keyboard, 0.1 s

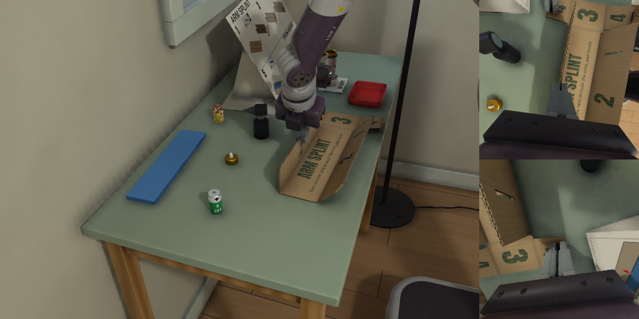R 147 602 1058, -9 98 -16, -90 -1 44, 7. L 109 553 858, 11 92 37, 90 6 -43, 2. Base. Camera 620, -4 58 81, 100 6 0

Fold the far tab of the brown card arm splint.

R> r1 i1 j3 z2 L> x2
